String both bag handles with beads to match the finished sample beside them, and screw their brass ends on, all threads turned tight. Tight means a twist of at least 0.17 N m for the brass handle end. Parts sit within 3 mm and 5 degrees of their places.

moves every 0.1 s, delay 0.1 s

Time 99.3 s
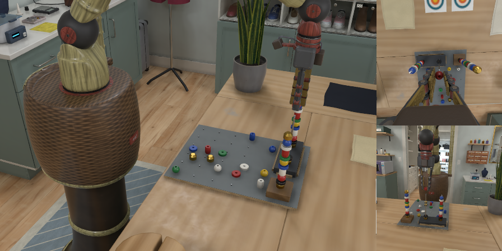C533 R580645509500600500464500407022e487535537

hold
hold
hold
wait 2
R498500500
hold
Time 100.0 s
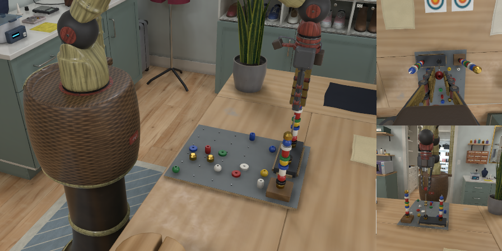C533 R580645509500600500464500407022e488535536

hold
R498506499
R498511499
R498515500
R499514500
R499515500
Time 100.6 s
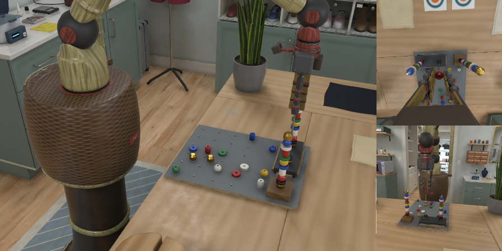C533 R580649509499600500464500407022e488537536

R499517500
R499527500
R499537500
R498546500
R499547500
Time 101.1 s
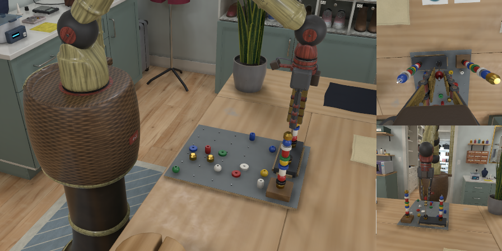C533 R580663509499600500464500407022e492542535

R498546500
R499540500
R498530500
R498518500500499499510
R499508499
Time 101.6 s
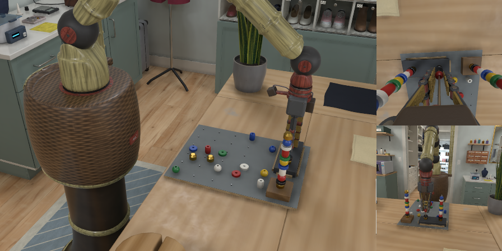C533 R580683509499600500464500407022e498553533

hold
hold
R499501500
hold
hold
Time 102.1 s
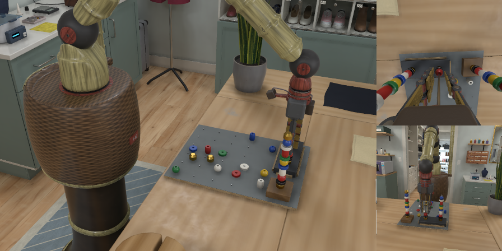C533 R580684509500600500465500406032e499554533

hold
hold
R493496502
R486491504
R475482508
R466476511
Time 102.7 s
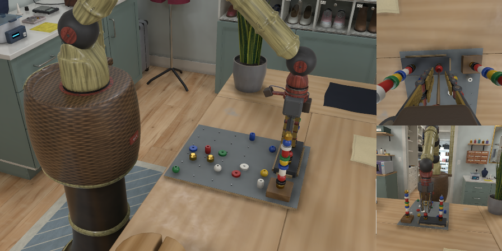C533 R577682510500600500465500406032e497551534

R462478506499499499500
R462488497499497499500
R465506480499495498500
R469520466499492496500
R470529457499491495500
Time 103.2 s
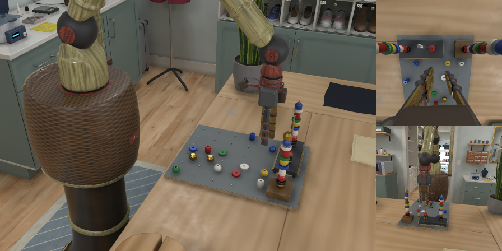C533 R559677508504600498470500405032e485538535

R473529456499490495500
R484524461499492495500
R499517469499494496500
R510509479
R513505488
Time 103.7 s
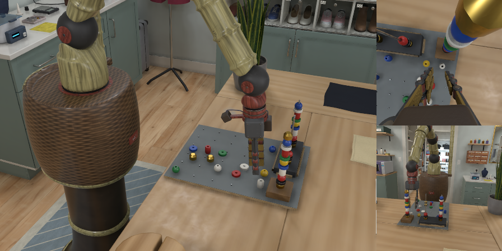C533 R551689488512599499483501401032e481542522

R509501495
hold
hold
hold
hold
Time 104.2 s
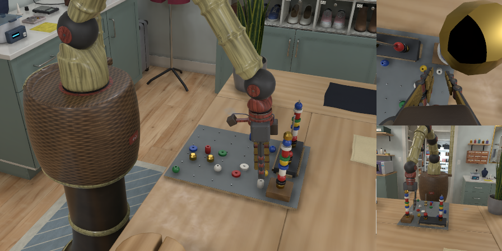C533 R554689486512599498483500401032e483545521

hold
R500501501
R500501501
hold
hold
R500505500
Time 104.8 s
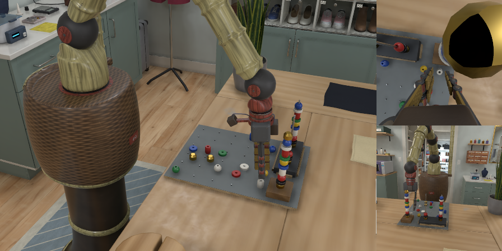C533 R555690486512599498483500401032e484545521

R500511500
R499520500
R499526500
R498523500
R498515501500500500483
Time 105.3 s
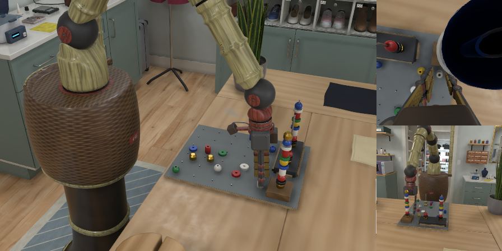C533 R555698486511599498483500401032e486550519

R499507500
hold
hold
hold
R499501501
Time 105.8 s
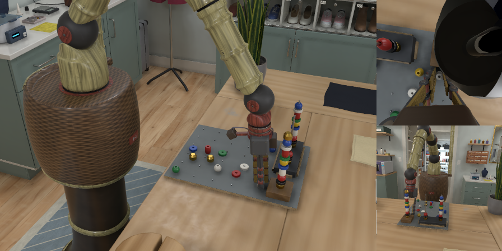C533 R555701486511599498483500401019e488552519

hold
R499501501500500500496
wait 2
R498494500500500500490
R496484501
R494467502
R493453503
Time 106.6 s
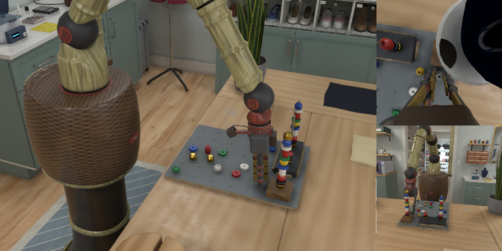C533 R555698486511599498483500401018e487550519

R497441506500501500500
R505435511500503500500
R518436517500506500500
R529440523500508501500
R536443526500510501500
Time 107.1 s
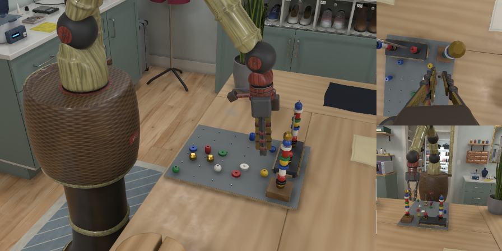C533 R556669491513599497479500402018e476533528

R537446527501510500500
R536458529501508500500
R533473529501505500500
R526489524
R517497516500501499500
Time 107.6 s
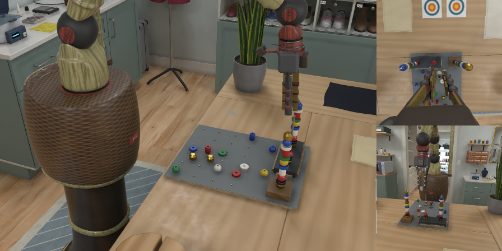C533 R574645505511599496465500406018e479529537

R507501507
hold
R498500500
hold
hold
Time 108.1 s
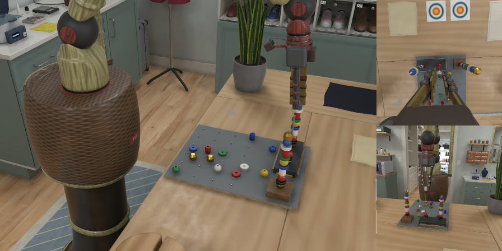C533 R579645509511599496464500407018e481530539

hold
hold
hold
R498500499
hold
R498500499
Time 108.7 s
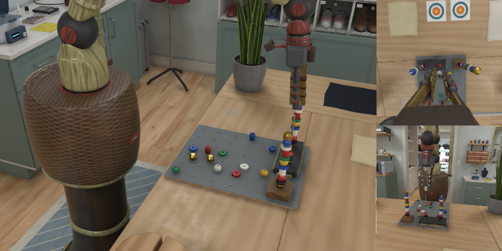C533 R579645509511599496464500407018e481530539

hold
hold
R499505500
R499511500
R499514500
R499514500
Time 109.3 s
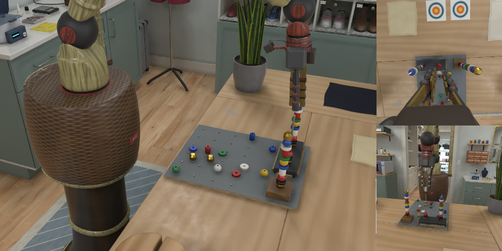C533 R579647509511599496464500407018e482531539

R499514500
R498518500
R498526500
R498536500
R499543499
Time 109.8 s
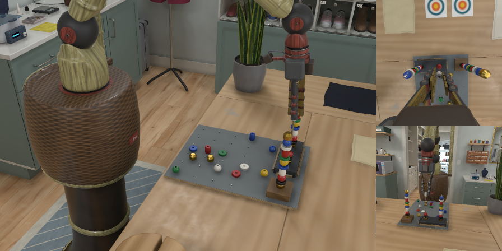C533 R579656509511599496464500407018e485535538

R499547499
R499545500
R498540500
R498528500
R499517500500500500510
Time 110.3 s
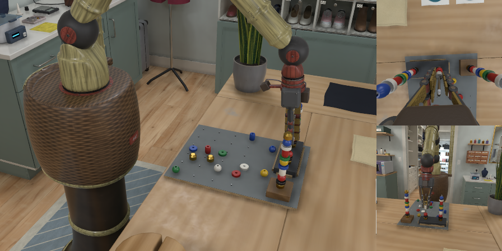C533 R580678509511599496464500407018e492545535

R499508500
hold
R499501500
hold
hold
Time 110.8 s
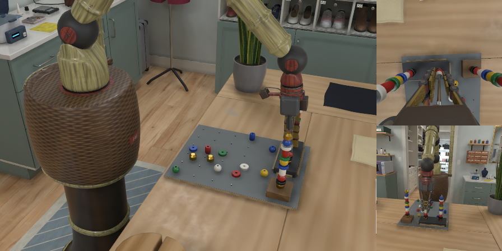C533 R580683509511599496464500407024e494548535

hold
R499500499
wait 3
R493500502500500499513
R485499505
R472498510500500500500
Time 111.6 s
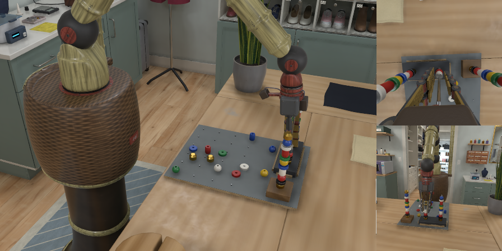C533 R579683509511599496464500407028e494548535

R461498514
R448502517501500502500
R439506519501500503500
R436509520501500504500
R436509521501500504500
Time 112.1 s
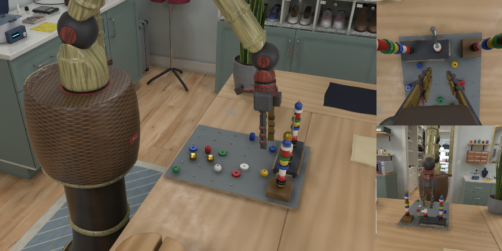C533 R558683517510599496464500407041e484538539

R436509520502500504500
R436509520502500504500
R436509520502500504500
R437509520501500504500
R444508518501500503500
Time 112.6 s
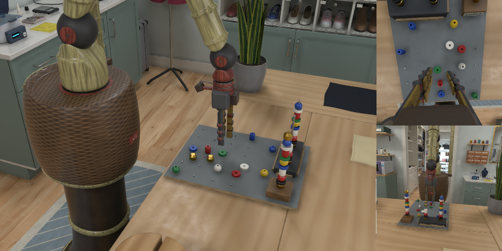C533 R526688528504600498464500407041e471529543

R453507515501500503500
R467505511
R479504507501500502500
R490502503
hold
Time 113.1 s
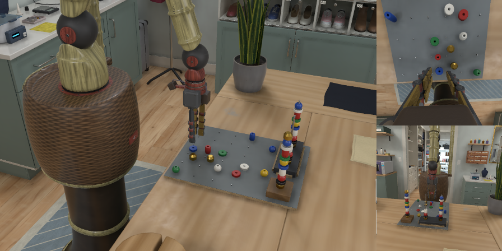C533 R505691535501600500464500407041e465526546

hold
hold
hold
R499506499
R499512499
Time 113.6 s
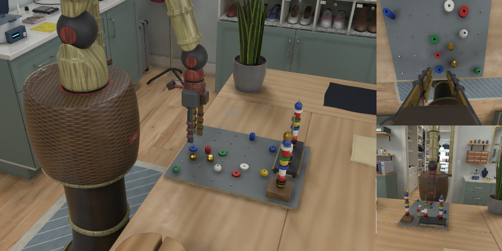C533 R504691535500600500464500407041e465526545

R499520500
R500524500
R499523500
R499515500500500500484
R499507500
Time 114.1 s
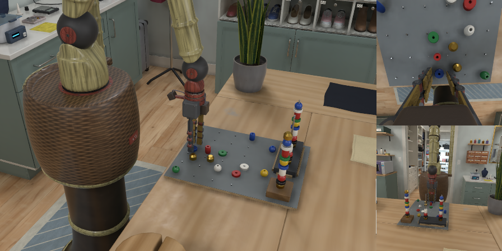C533 R504701535500600500464500407041e472533543

R499503500
hold
hold
hold
hold
R499501500500500500496
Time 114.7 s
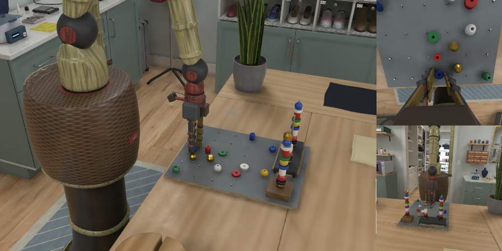C533 R504702535500600500464500407028e473534543

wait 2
R499495499500500499490
R499487499
R500474499
R503463499
R515459495
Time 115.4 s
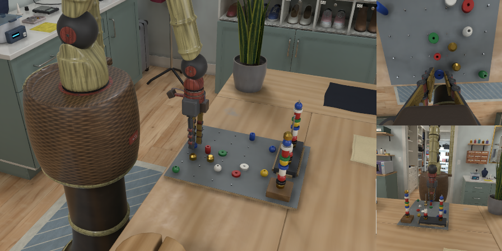C533 R504696535501600500464500407027e469530544

R528462490500500501500
R542465485
R551466482
R554466481
R553466481
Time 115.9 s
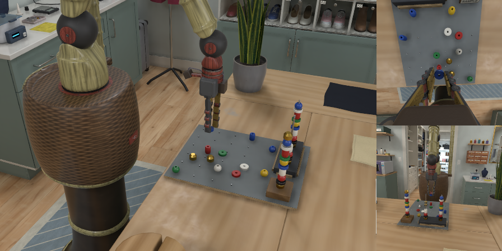C533 R520676529500600500464500407027e464522545

R553466482
R553466482
R553466482
R553467481
R553468481
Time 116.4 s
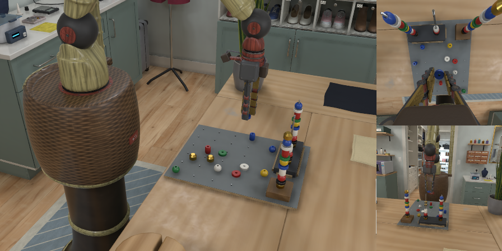C533 R548658520499600500464500407027e471524542

R553471482
R549479483
R542489485
R530497489
R518500494
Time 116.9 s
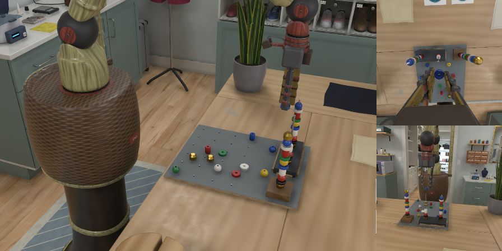C533 R574646510499600500464500407027e484532538

R507500498
R501500500
hold
hold
hold
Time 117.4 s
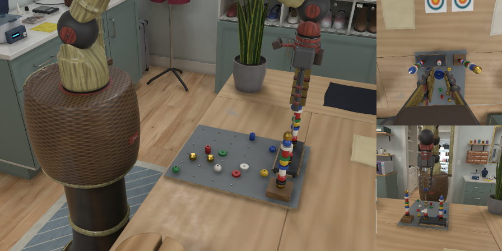C533 R580645509500600500464500407027e487535537

hold
hold
R498506499
R498511499
R499515500
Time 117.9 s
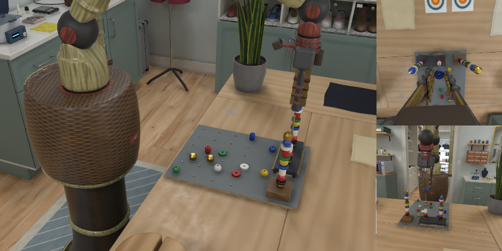C533 R580646509500600500464500407027e487536537

R500514500
R499517500
R498520500
R498531500
R499540500
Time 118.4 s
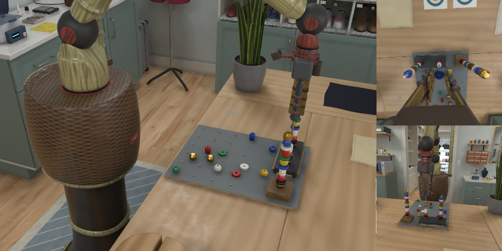C533 R580654509500600500464500407027e490539536

R499546500
R499543499
R498532500
R498520500500500499510
R499508500
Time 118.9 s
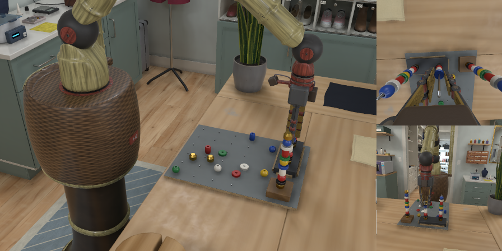C533 R580675509500600500464500407027e496549534

R498504500
hold
hold
hold
hold
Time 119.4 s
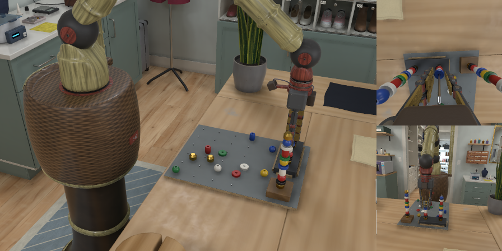C533 R580677509500600500464500407036e496550534

R499500499
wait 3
R493500502
R486499505
R476498508500498500500
R471499508500495500500
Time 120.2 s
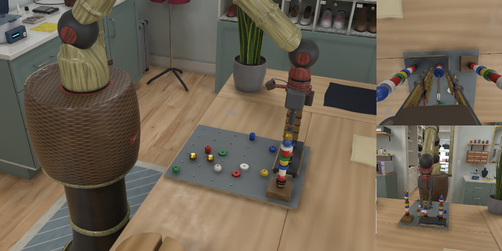C533 R578677509500600500464500407037e495548534

R475502503500487500500
R483507497500479500500
R489512491500469501500
R490515487500462501500
R489516486500458500500
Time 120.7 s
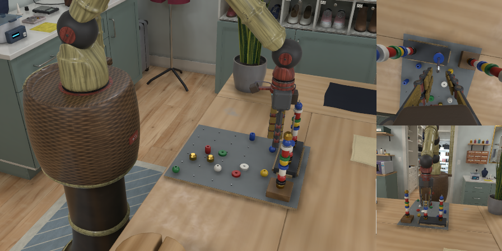C533 R568679510500600500493500400037e490544534

R489515486501457500500
R488514486500457500500
R489514486500458500500
R491513488500463499500
R492511490500469500500
